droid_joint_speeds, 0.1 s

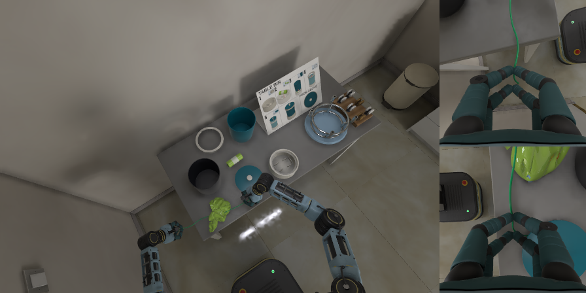R joints 48 36 -52 75 75 -80 28, 544 -180 56, 1 37 -93, 100 -4 0, 0, tips 18 -5 130, 19 8 130, -19 6 130, -19 -6 130. L joints 65 30 -71 45 96 -71 -5, 611 207 55, 5 -44 -90, -97 17 -14, 0, tips 18 8 130, 19 -5 130, -19 -7 130, -19 5 130. Torso joints 668. Base. Camera 367 -28 1313, 38 -14 -91, -52 -85 -9

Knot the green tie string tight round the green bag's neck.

[0.00, 0.00, 0.00, 0.00, 0.00, 0.00, 0.00, 0.74, 0.004, -0.032, -0.003, 0.000, 0.032, 0.001, 0.000, 0.013, 0.001, 0.000, -0.012, 0.001, 0.00, 0.00, 0.00, 0.00, 0.00, 0.00, 0.00, 0.74, 0.000, 0.027, 0.000, 0.000, -0.036, 0.003, 0.000, -0.013, -0.002, 0.000, 0.013, 0.002, 0.000, 0.000, 0.000, 0.00]
